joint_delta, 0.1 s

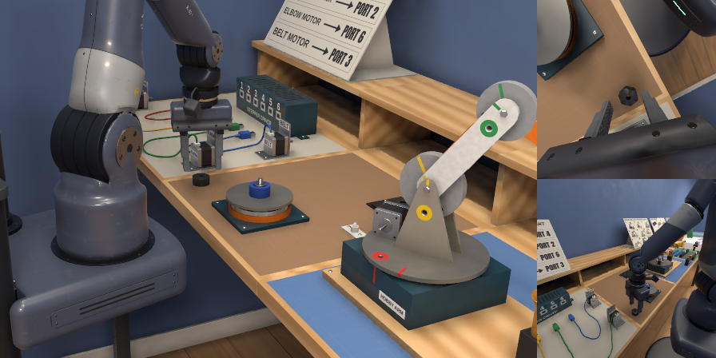R joints -25 20 117 -1 43 -36, 340 126 44, 1 -1 -100, -88 48 -2, 50. Torso joints 425. Camera -447 -1011 573, 60 71 -38, 77 -63 3

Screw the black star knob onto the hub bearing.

R501511500514491502500
